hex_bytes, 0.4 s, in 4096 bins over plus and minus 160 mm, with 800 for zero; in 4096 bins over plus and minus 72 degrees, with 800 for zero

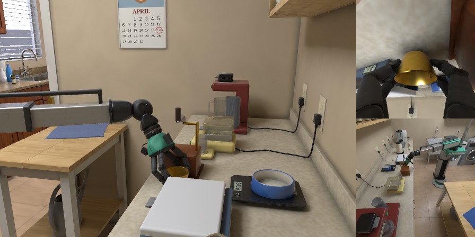R -8 427 875, 46 82 -34, 59 0 81, 56, tips 19 -36 146, 18 37 146, -18 40 146, -18 -41 147. Camera 474, 0 26 97, 100 0 0

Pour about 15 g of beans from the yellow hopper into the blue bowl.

6D7801645800800800AB4800800800800800800800800800800800800
